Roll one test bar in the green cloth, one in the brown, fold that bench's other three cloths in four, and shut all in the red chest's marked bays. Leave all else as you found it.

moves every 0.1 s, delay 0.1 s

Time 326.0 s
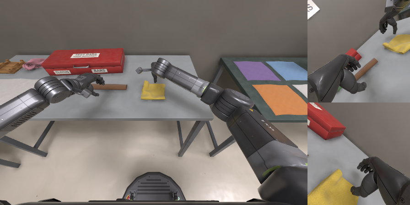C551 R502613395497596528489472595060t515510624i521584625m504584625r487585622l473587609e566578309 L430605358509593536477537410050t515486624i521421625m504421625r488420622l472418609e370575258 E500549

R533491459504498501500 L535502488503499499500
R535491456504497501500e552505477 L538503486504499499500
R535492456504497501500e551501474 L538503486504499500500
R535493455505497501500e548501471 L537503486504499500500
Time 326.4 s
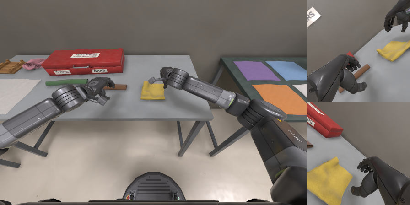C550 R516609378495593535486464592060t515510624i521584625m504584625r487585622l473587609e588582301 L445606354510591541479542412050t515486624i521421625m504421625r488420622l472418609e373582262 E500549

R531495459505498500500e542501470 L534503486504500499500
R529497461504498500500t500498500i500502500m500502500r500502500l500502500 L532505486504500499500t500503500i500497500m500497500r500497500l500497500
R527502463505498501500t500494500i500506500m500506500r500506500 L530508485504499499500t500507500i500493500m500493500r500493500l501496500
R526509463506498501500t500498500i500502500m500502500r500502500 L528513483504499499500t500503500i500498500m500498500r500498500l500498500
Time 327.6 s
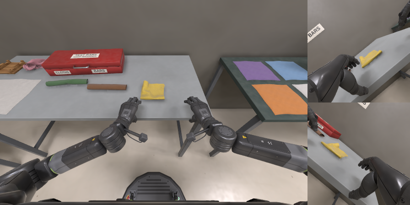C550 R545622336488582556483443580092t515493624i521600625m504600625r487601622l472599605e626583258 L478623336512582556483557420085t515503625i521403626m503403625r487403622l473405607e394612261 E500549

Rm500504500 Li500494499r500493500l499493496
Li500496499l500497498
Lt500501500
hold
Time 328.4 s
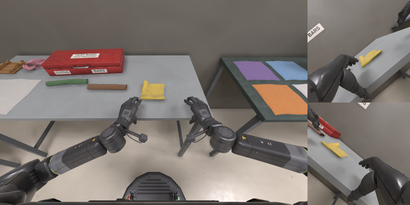C550 R545623336488582556483443580096t515488623i521605624m504606625r487606622l472604602e626584258 L477623336512582556483557420096t515512623i521394624m503394625r487393622l473399604e394612260 E500549

hold
hold
B500501500
B500504500
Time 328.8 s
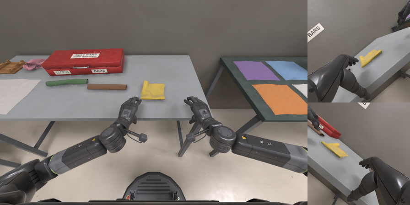C550 R545623336488582556483443580096t515488623i521605624m504606625r487606622l472604602e626584258 L477623336512582556483557420096t515512623i521394624m503394625r487393622l473399604e394612260 E500549

B500508500
B500513500
R498499500 B500517500
B500522500
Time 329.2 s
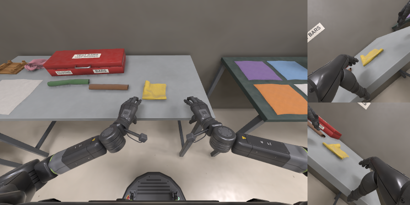C550 R544623336488582556483443580096t515488623i521605624m504606625r487606622l472604602e626584258 L477623336511582556483557420096t515512623i521394624m503394625r487393622l473399604e395612260 E500549

B500526500
B500530500
B500534500
B500539500
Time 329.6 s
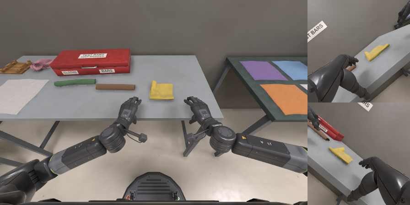C550 R545623336488582556483443580096t515488623i521605624m504606625r487606622l472604602e628584258 L477623336512582556483557420096t515512623i521394624m503394625r487393622l473399604e396612260 E500549

B500542500
B500545500
B500550500
B500552501
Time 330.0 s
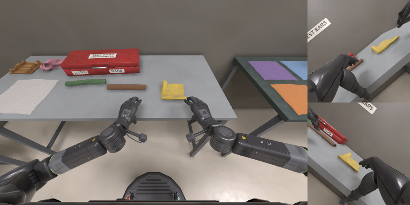C550 R545623336488582556483443580096t515488623i521605624m504606625r487606622l472604602e629584258 L477623336512582556483557420096t515512623i521394624m503394625r487393622l473399604e397612260 E500549

B500555501
B500558500
B500561500
B500563500
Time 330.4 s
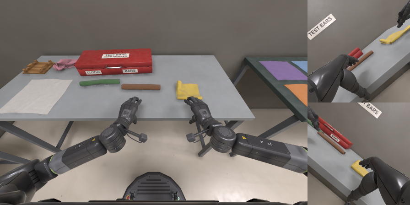C550 R545623336488582556483443580096t515488623i521605624m504606625r487606622l472604602e629584258 L477623336512582556483557420096t515512623i521394624m503394625r487393622l473399604e397612260 E500549

B500565500
B500567500
B500568500
B500569500
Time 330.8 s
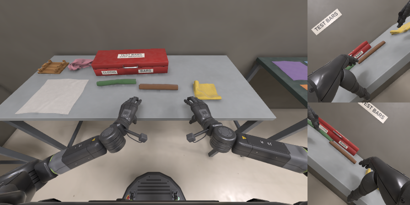C550 R545623336488582556483443580096t515488623i521605624m504606625r487606622l472604602e630584258 L477623336512582556483557420096t515512623i521394624m503394625r487393622l473399604e398612260 E500549

B500571500
B500573500
B500573501
B500572501
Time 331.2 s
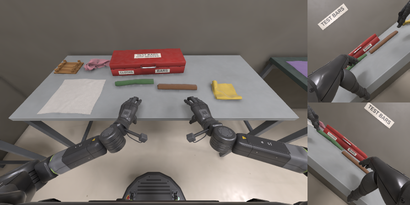C550 R545623336488582556483443580096t515488623i521605624m504606625r487606622l472604602e630584258 L477623336512582556483557420096t515512623i521394624m503394625r487393622l473399604e398612260 E500549

B500572500
B500572500
B500571500
B500570500
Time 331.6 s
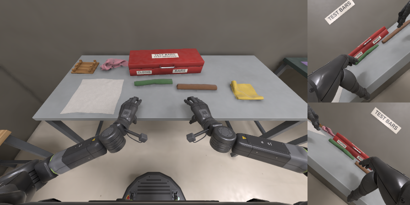C550 R545623336488582556483443580096t515488623i521605624m504606625r487606622l472604602e630584258 L477623336512582556483557420096t515512623i521394624m503394625r487393622l473399604e398612260 E500549

B500569500
B500567500
B500566500
B500563500
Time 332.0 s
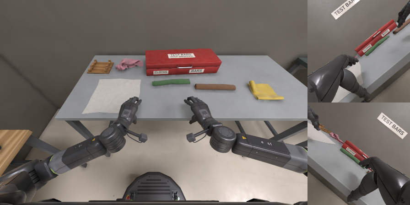C550 R545623336488582556483443580096t515488623i521605624m504606625r487606622l472604602e630584258 L477623336512582556483557420096t515512623i521394624m503394625r487393622l473399604e398612260 E500549

B500561501
B500559501
B500556500
B500553500
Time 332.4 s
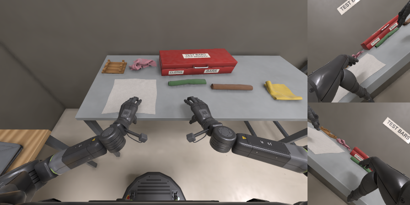C550 R545623336489582556483443580096t515488623i521605624m504606625r487606622l472604602e630584258 L477623336512582556483557420096t515512623i521394624m503394625r487393622l473399604e398612260 E500549

B500549500
B500545500
B500542500
B500539500
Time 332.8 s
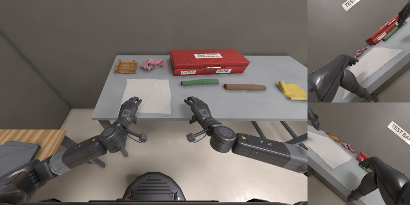C550 R545623336489582556483443580096t515488623i521605624m504606625r487606622l472604602e629584258 L477623336512582556483557420096t515512623i521394624m503394625r487393622l473399604e397612260 E500549

B500535500
B500531500
B500527500
B500522500
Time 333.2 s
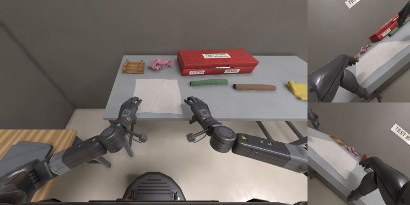C550 R545623336489582556483443580096t515488623i521605624m504606625r487606622l472604602e628584258 L477623336512582556483557420096t515512623i521394624m503394625r487393622l473399604e396612260 E500549

B500518500
B500513500
B500509500
hold
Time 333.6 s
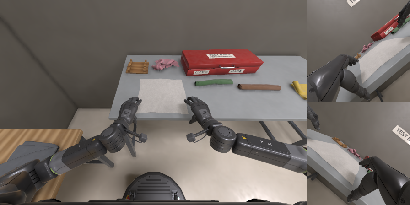C550 R545623336489582556483443580096t515488623i521605624m504606625r487606622l472604602e627584258 L477623336512582556483557420096t515512623i521394624m503394625r487393622l473399604e396612260 E500549

hold
hold
hold
hold
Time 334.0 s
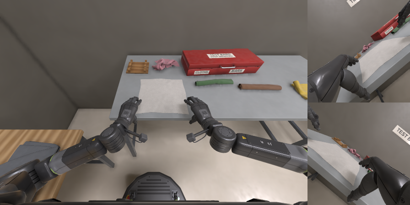C550 R545623336488582556483443580096t515488623i521605624m504606625r487606622l472604602e626584258 L477623336512582556483557420096t515512623i521394624m503394625r487393622l473399604e394612260 E500549

hold
R498505500 L499505500
R498511500 L499511500
R497518500 L499518500
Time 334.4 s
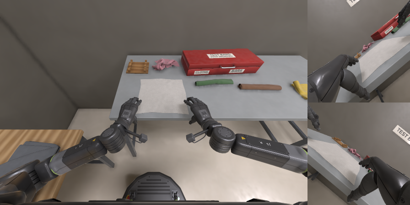C550 R545624336488582556483443580096t515488623i521605624m504606625r487606622l472604602e626584258 L477625336512582556483557420096t515512623i521394624m503394625r487393622l473399604e395612260 E500549

R497523500 L499522500
R497523500 L499522500
R497521500 L499520501
R498516500 L499516500
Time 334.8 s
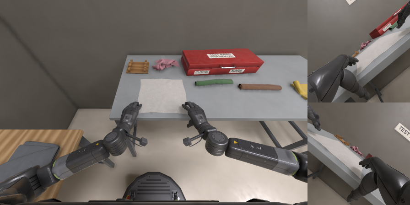C550 R543635336488582556483443580096t515488623i521605624m504606625r487606622l472604602e623590257 L477635336512582556483557420096t515512623i521394624m503394625r487393622l473399604e395615255 E500549

R499513500 L499513500500500499500
R500511500 L500511500e500500498
R500509500 L500509500
R500507500 L499507501
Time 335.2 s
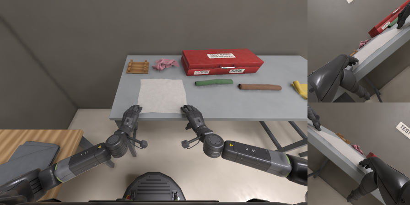C550 R543640336488582556483443580096t515488623i521605624m504606625r487606622l472604602e622593257 L477640336512582556483558420096t515512623i521394624m503394625r487393622l473399604e396616254 E500549

R499505500 L499505500
Lm501501500
Rm500497501 L500503501i500502501m501503501
Rm500496501
Li500503501
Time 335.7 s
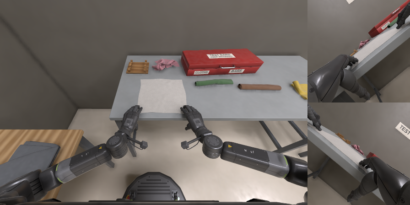C550 R543641336488581557483442579096t515488623i521607624m504609625r487606622l472604602e622594257 L477641337513581557483558421096t515512623i521392624m504391625r487393622l473399604e396616254 E500549

Ri500498501m501495501 Lm500504501
R500503498 L499503498i500503501m500505501
R500503494m501494501 L499503495i500504501
R500502489e503497498 L499503490
R500502485i500497501m500493502e504496496 L499503485i500504502m500506501
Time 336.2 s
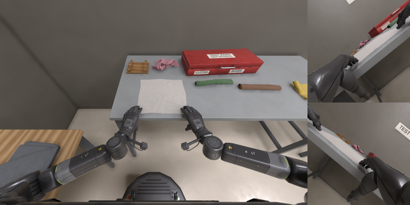C550 R543641335488581557483442579096t515488623i521607624m504609624r487607622l472604602e622594256 L477641335513581557483559421096t515512623i521393623m504391625r487393622l473399604e396616252 E500549

R500502483e504497493 L499503482
R500503481i500497501m500493502e503498492 L499503481i500505502m500507501
R500503482i500497501m500493501 L500503482
R500503483m500492501 L500503484
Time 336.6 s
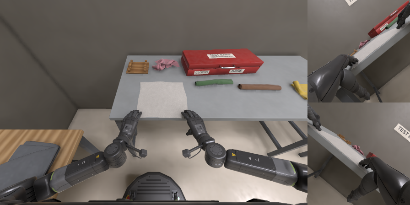C550 R543641327488581557483442579096t515488623i521606624m504609625r487607622l472604602e624592253 L477641328513581557483559421096t515512623i521393624m504392625r487393622l473398604e394616248 E500549

R500503487m500492501 L500503488i500505502m501507502
R500503492m500492502 L499503492
Rm500492502 L499503496
R500503499 L499504498m500506501
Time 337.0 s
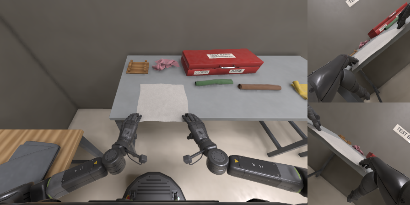C550 R543640323488581557483441579096t515488623i521606624m504608625r487607622l472604602e624592251 L477640323513581557483559421096t515512623i521395624m505394626r487393622l472398604e393616245 E500549

Rm501491501 Li499504501
hold
Ri500497501m501491501
Li500503501
Rm500491502 Li500502501
R500501500 L499502500
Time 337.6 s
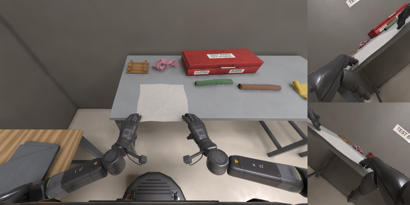C550 R543640323488581557483441579096t515488623i521606624m504607625r487607622l472604602e625592251 L477640323513581558483559421096t515512623i521396625m504394626r487393622l472398604e393616245 E500549

R500496500 L499497500
R499493501501500501500t500501500i500497501m500490501r500499500 L500493502501500500500t500499500r500501500
R496492505506500502500i500499500 L503493505506500499500m499504500
R494494508511500502500t500501500i500501500m500502499r500499500l500499501 L506494508511500498500t500496501i500503501r500505500l500501500e506505498
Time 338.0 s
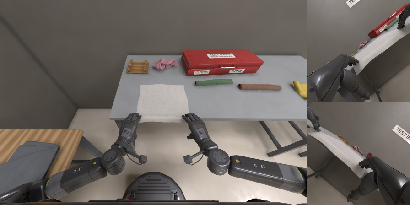C550 R543638323487580559483440578096t516489623i521603625m504598626r487606622l472604602e625591250 L477638323513580559483560422096t515511623i521398625m504399626r487393622l472398604e393616244 E500549

R493496510515500503500m500506499 L506496510515500496500t500499500i501499499m500497499r500501499l500499499e508507496
R494498510516500503500t499503501i500499500m500504499r500497500l500498501 L505498510516500496500t500498501i501500500m500498499r500502499l499499500e509508494
R496500509514500503500 L503500508514500497500e508506494
R498500507513500503500t500505502r500496500l500498501 L502500507513500497500t500497501i500499499r500504500l499500500
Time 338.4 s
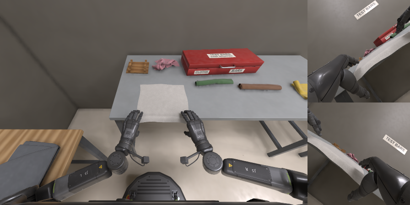C550 R540636327485565575486424563096t515490624i521602625m504602625r487603622l472601604e622597250 L480636327516565575487576437096t515509624i521400626m504398625r487397621l472399604e396619243 E500549

R498500506512500503500t500509502i500497501m500499500 L501500507512500497500t500491502m500501501
R499500507510500502500t500503500i500496500m500498500r500499500l500499501 L500500507510500498500t500498500i500497499m500503500r500503500l500499500
R499500507509500502500t500504501i500495501r500497500 L500500506509500498500t500498500i500498499m500504500r500503500l500501501
R499500507508500502500t500515502i500491501m500495500r500495500l500498501 L500500507508500498500t500499499i500504499m500504500r500506500l501506503
